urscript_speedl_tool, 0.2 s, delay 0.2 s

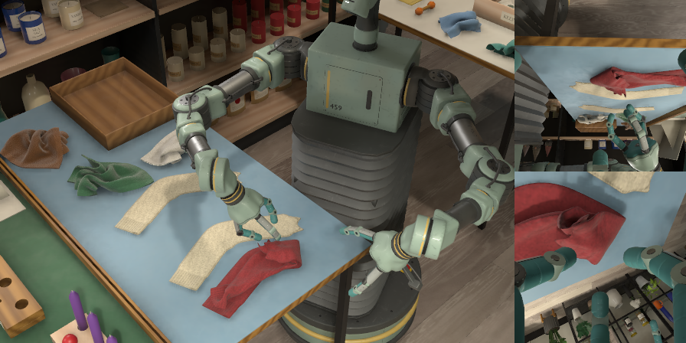R 5 1213 1191, 53 85 6, 84 -53 9, 50, tips 0 -33 147, 28 16 147, -29 17 147. L 224 1168 1045, -42 79 45, -37 30 -88, 142, tips 0 82 147, 71 -41 146, -71 -41 147. Base. Camera 1315, -1 65 76, 100 2 0

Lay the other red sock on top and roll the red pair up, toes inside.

speedl(in_tool([0.000, 0.000, 0.000, 0.00, 0.00, 0.00]), a=5) # right
rq_move(165) # right
set_thumb([0.000, 0.000, 0.000]) # right
set_index([0.000, 0.000, 0.000]) # right
set_middle([0.000, 0.000, 0.000]) # right
speedl(in_tool([0.000, 0.000, 0.000, 0.00, 0.00, 0.00]), a=5) # left
rq_move(0) # left
set_thumb([0.000, 0.000, 0.000]) # left
set_index([0.000, 0.000, 0.000]) # left
set_middle([0.000, 0.000, 0.000]) # left
set_base([0.000, 0.000, 0.00])
